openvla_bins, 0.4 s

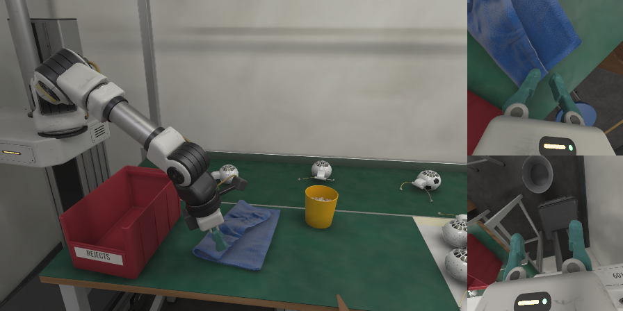R -679 56 645, 0 92 40, -97 -10 22, 72. L -31 177 671, 27 83 48, 28 41 -87, 15. Camera 490, 0 -92 -40

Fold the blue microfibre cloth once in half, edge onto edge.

128 128 128 128 128 128 255 128 147 138 128 124 132 116
